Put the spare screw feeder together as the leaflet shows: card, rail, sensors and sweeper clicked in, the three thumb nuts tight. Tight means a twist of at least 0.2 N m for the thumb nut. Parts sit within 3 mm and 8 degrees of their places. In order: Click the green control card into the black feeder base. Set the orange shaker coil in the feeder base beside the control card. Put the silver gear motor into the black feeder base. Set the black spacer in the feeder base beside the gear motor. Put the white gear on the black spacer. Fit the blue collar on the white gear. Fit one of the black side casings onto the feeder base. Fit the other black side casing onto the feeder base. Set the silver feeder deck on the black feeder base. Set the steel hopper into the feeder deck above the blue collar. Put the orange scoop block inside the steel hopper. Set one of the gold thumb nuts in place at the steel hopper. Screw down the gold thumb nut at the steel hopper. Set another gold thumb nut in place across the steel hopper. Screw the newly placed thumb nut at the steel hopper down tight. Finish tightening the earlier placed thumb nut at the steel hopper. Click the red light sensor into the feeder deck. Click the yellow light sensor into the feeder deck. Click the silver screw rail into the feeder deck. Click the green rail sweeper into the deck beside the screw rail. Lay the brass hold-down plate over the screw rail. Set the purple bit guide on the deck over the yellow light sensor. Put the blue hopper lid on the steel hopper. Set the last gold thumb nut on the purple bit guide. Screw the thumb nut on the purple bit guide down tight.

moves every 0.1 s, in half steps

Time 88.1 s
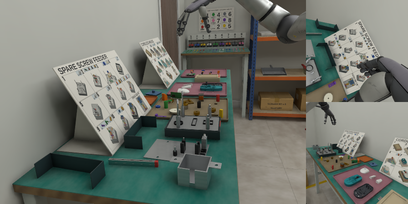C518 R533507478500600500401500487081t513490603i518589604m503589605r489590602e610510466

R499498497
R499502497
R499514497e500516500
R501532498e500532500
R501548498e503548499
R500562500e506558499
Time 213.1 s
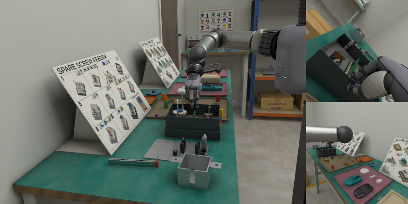C518 R531571468497599488465488407000t512534604i520543606m505544605r492537546e573521560

R499504497
hold
R500502496
R502500497
hold
R503500499
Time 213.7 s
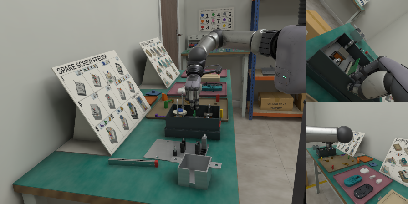C518 R531572467497599488465487407000t512534604i520543606m505544605r492537546e573521560

R502502501
hold
R500502500
hold
R499502497
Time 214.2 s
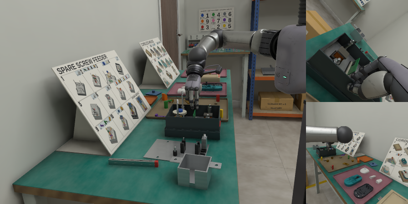C518 R531572468497599488465487407000t512534604i520543606m505544605r492537546e573521560

hold
hold
R501504498
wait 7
R500502500
R500500500
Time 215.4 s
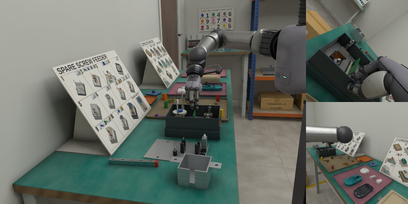C518 R531572467496599488465487407000t512534604i520543606m505544605r492537546e573521560

R501498498
hold
R500498496
R499498494500498500500t501512495
hold
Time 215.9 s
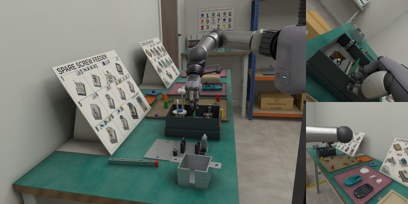C518 R531572467497599488465487407000t512534604i520543606m505544605r492537546e573521560

hold
R501500498497500501500
hold
R502502501494500501500
hold
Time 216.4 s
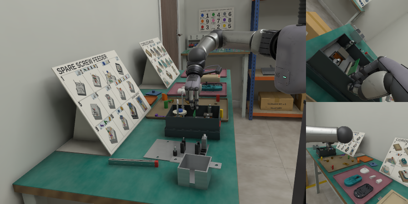C518 R531572467497599486465486407000t512534604i520543606m505544605r492537546e573521560

R502500501494500501500
R502500501
R502500501494500501500
R502502501497500501500
hold
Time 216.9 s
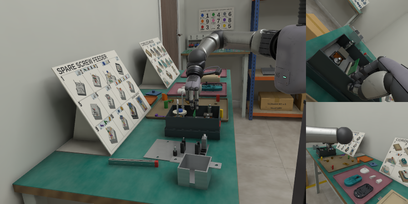C518 R531572468496598483465482408000t512534604i520543606m505544605r492537546e575522561

R501502498
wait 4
R501502498t501506498i499497499m500497499
Rt501500500i500499500m500499500
Rt500499500i500502500m500502500
Rt500497500i500503500m500503500
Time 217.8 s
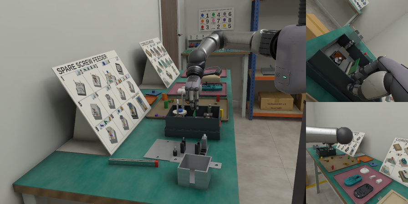C518 R531573468496598483465482408000t512532604i520544606m505545606r492537546e575522561

Rt500496500i500506501m500504500
Ri500506501
Ri501508501m500502500
Rt500501500i501506500
Rt500501500i500506499m500501500r500499502
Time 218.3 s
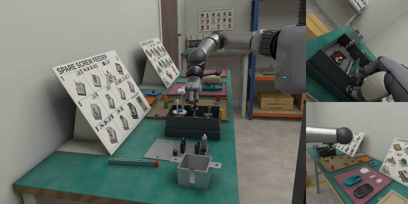C518 R531573468496598483465482408007t512529604i519547607m505549605r492537546e575522561

Rt501500500i501506500r500499504
Ri501504499r500499505
Ri501501499r500499505
R501490498500502500500r500499504
R501474498500504500500t500499500r500499504
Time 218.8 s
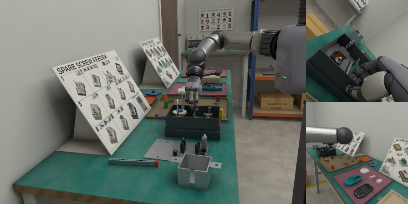C518 R531573468496598483465482408009t513529604i520551606m505550606r492535553e575522561

R500452493500510500500
R498434485503520499500
R496428469504532498500t500491501i500508500m500509500e480470483
R491432454506540499500t500483501i500517500m500517500e464466470
R490444441506546499500t500476500i500522500m500523500
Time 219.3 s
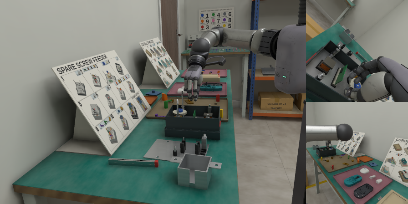C518 R530561464494599485452484414024t512521605i520558606m505558606r492534555e572517559

R487458435506548499500t500478500i500521500m500521500
R486472432504550498500
R486480432504550498500
R486488432502550497500
R488492433502548497500
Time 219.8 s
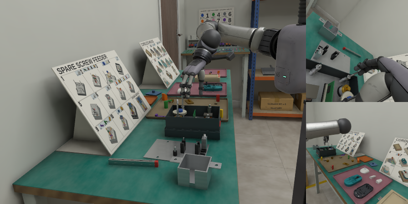C518 R528555451493599491425489434067t512499605i520579606m505578606r492534555e560509545

R488494433502548497500e446480405
R487496435504548498500
R487496435504550498500
R488496436502550497500
R488496436502548497500
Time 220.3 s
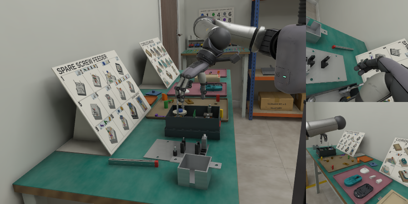C518 R524555439493600496407492463067t512499605i520579606m505579606r492534555e550505525

R488498436502548497500
R487502435502548497500
R487508435500548496500e488504391
R488518436500548496500e493514391
R489530439500548496500e498520395
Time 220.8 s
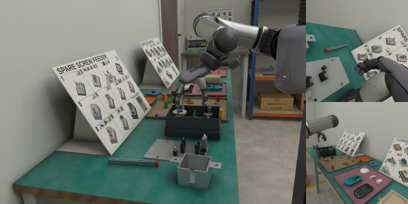C518 R521556426496600499400496496067t512499605i520579606m505579606r492534555e547504503

R490546444500548496500e501530397
R490560451500548496500e505536406
R494570461500544496500e505546421
R495574473499538497500
R499570483499528497500
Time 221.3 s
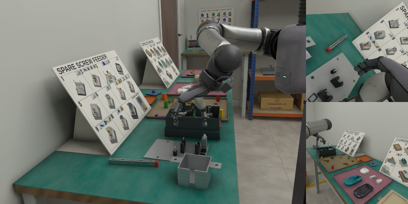C518 R520566417499600500403499526067t512499605i520579606m505579606r492534555e548511485

R500560493
R500542496
R501524498
hold
hold
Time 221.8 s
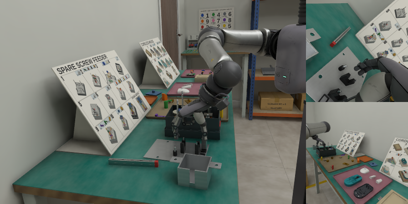C518 R519576416500600500406500535067t512499605i520579606m505579606r492534555e548515481

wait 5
R501498503
hold
hold
hold
R501500498
hold
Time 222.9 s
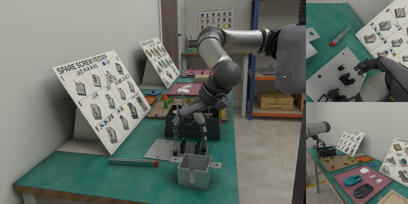C518 R519576416500600500406500535067t512499605i520579606m505579606r492534555e548515482

R501508498
R500520500
R499532502e498520499
R501534503e497524501
R502530501
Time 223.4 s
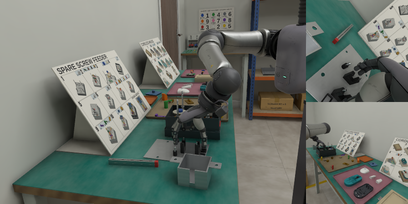C518 R519581416500600500406500535067t512499605i520579606m505579606r492534555e548518481

R502526501
R500520500
R500516500
hold
hold
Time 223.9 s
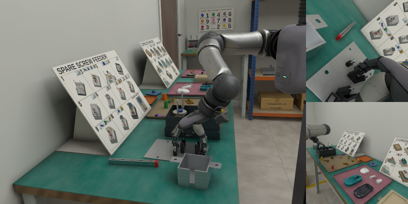C518 R519585416500600500406500535067t512499605i520579606m505579606r492534555e548520481

R502502501
Rt500502500i500497500m500496500
Rt500503500i500496500
Rm500496500
R501498498t500503500i500496500m500495500
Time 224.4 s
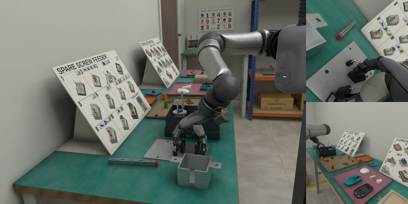C518 R519585416500600500406500535060t513502605i520575606m505575606r492534555e548520481

Rt500503500i500496500m500495500
Ri500496500m500495500
Rt500503500i500496500m500495500
Rt500503500i500496500m500495500
Ri500495500m500499500
Rt500503500i500495500
Rt500499500i499500500m500498500
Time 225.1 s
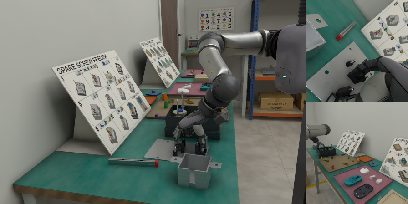C518 R519585416500600500406500535050t513505605i520568606m505568606r492534555e548520481

Rt500508499i499496499m500494498r500500499
Rt501517499i499492499m500490498r500500497
Rt501524497i499489499m500488497
hold
Rt501524496i499488498m500487497r500500498
Rr500500498
Rr500500498
Rr500500498
R502492501
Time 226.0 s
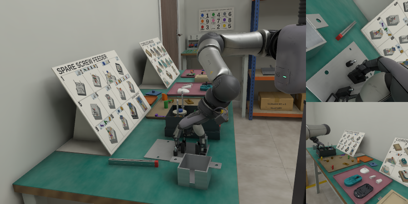C518 R519585416500600500406500535047t513507605i520566605m505566605r492534550e548520481

R502480501r500501498
R502462501
R502444501
R503422502501498503500r500501498e501462510
R504402505e502454520
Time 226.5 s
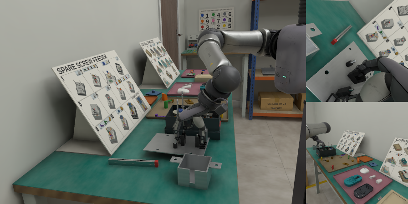C518 R519579416500600500406500535047t512507605i520566605m505566605r492535548e548516482

R506382509499496502500e503444525
R509368515500496500500e505438529
R515364528500496500500
R523366545500494500500e513420555
R535390569500494500500e516418576
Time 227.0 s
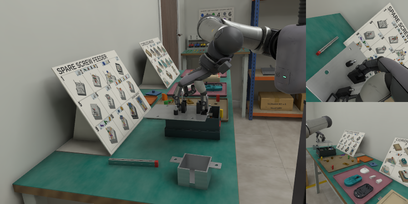C518 R521553420500600500405500532047t512507604i520566605m505566605r492536547e549503489

R546424593500494500500e519422597
R555464612e521436613
R560494623501496498500
R559512620503496499500
R554520610503496499500
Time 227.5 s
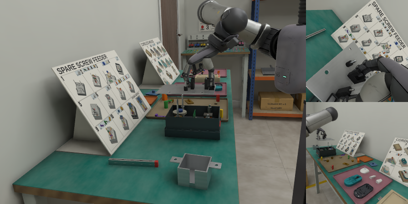C518 R531544442499600499404500528047t512507604i520566605m505566605r492536547e553492511

R545520590e516506588
R536518570501498498500
R526516552
R518516535
R512516522
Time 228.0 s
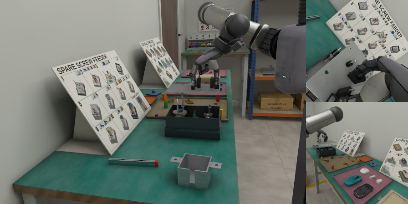C518 R538548456500600500404500527047t512507604i520566605m505566605r492536547e555493525

R507516511
R504512505
hold
R501502498
hold
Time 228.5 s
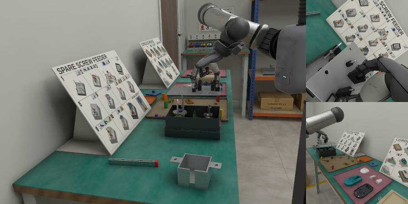C518 R538551458500600500404500527047t512507604i520566605m505566605r492536547e556494526

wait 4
R502498497
hold
hold
hold
R499500490
R498500480502500501500
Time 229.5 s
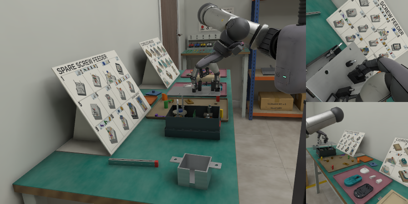C518 R538551457500600500404500527047t512507604i520566605m505566605r492536547e555494526

R494502472503500502500
R493502470
R494502472503500502500
R496500476
R497500482
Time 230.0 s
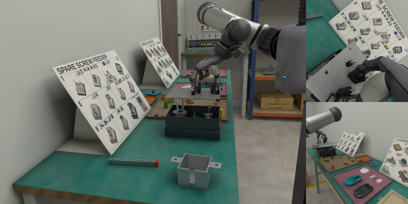C518 R537552452499600502404499527047t512507604i520566605m505566605r492536547e554493519

R498500485
R499502490
R499504494
Re495508497
R501504498t502524496i500489498
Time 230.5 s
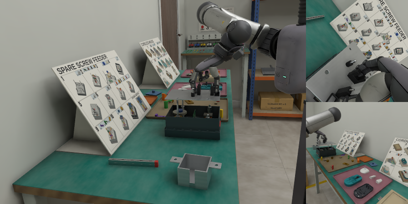C518 R536552450499600502404499527047t512507604i520566605m505566605r492536547e553493517

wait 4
R503500499
hold
hold
R502500501
R500500500
R500500500501500498500
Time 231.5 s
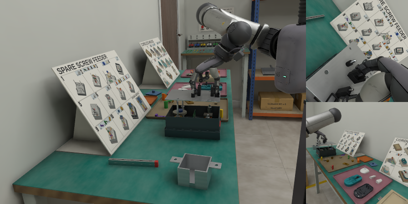C518 R537553451499600502404498527047t513507604i521566605m506566605r492536547e553494517

R498500499
R499500497
R500500496
hold
R503498495
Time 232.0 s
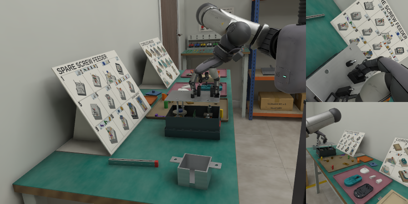C518 R536553451500600502404499527047t513507604i520566605m505566605r492536547e552494517

R505498496
R506498499
hold
R504498500
R502500501
hold
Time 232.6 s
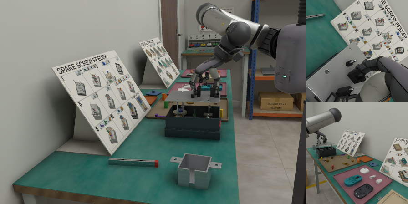C518 R537554451500600502404499527047t513507604i521567605m505567606r492536547e552494517

R501500498
hold
R500502496
hold
hold
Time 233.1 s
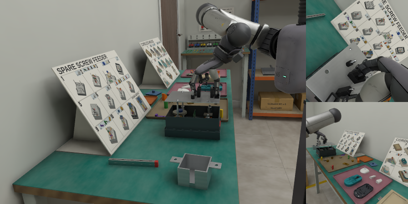C518 R536554451500600502404499527047t513507604i520567605m505566606r492536547e552494517

R501498498
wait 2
R501500498
R501504498
R501508498
R501512498
R503512499
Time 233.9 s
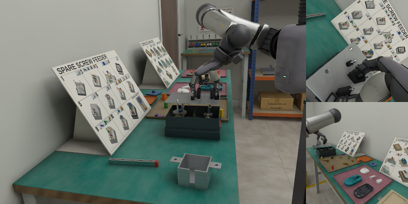C518 R536555451500600502404499527047t513507604i521567605m505566606r492536547e552495517

R503514499
R501514498
R501514498
R501514498500498500500
R501512498
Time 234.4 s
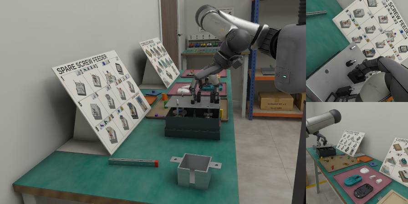C518 R536559451500600502404499527047t513507604i521567605m505566606r492536547e551496516

R501512498e496512500
R501512498
R501514498
R501514498
R501514498
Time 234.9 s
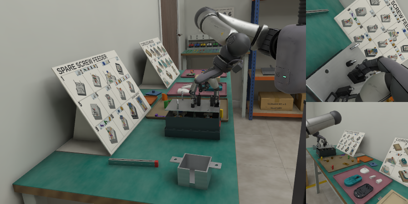C518 R536562451500600502403499526047t514507604i521567605m505566606r492536547e551498516

R501512498
R501512498
R501510498
R501510498
R501510498
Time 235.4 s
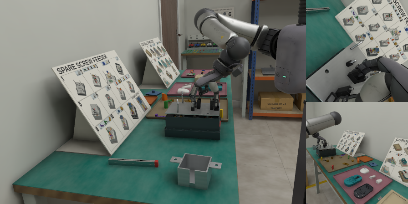C518 R536564451500600502403499526047t513507604i520567605m505566606r492536547e550499515

R502510497
R502512497
R502508497
R501506498
hold
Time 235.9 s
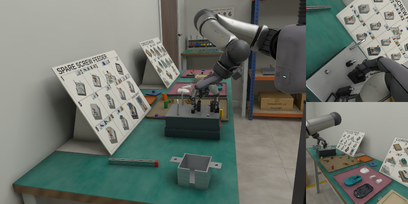C518 R536566451500600502403499526047t513507604i520567605m505566606r492536547e550500515

hold
hold
hold
hold
R501498498
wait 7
Rt501517498i500492499m499491497
Rt500505500i500498500m500497500
Rt500499500i500501500m500501500
Rt500498500i500502500m500502500
Rt500497500i500503500m500503500
Rt500496500i500505500m500505500
Rt500496500i500507500m500507500r500499504
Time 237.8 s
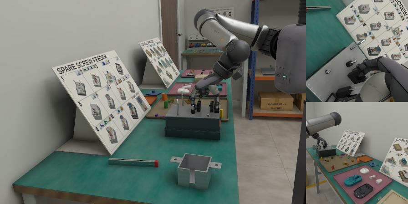C518 R536567451500600502403499526053t513504604i521569605m505569606r492536547e550499515

Rt500499500
Ri499503500r500499504
Rr500499505
R501496498t500501500
R501482498500498500500r500499504
